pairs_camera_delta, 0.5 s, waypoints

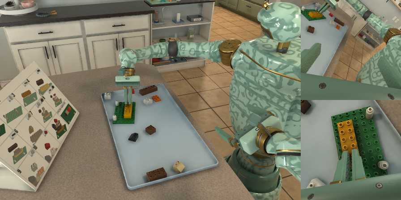R -104 8 1150, 1 100 1, -100 1 0, 6. L 252 58 728, -32 -31 90, 83 -55 11, 110. Base. Camera 707, 0 -82 -57

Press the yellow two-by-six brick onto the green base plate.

R: position x=+0 y=-6 z=-5 rotation rx=+0.0 ry=-0.1 rz=-0.1 grip=+41 | L: position x=-2 y=+1 z=+0 rotation rx=-0.1 ry=+0.0 rz=+0.0 | base forward=+0 left=+0 turn_left=+0.0
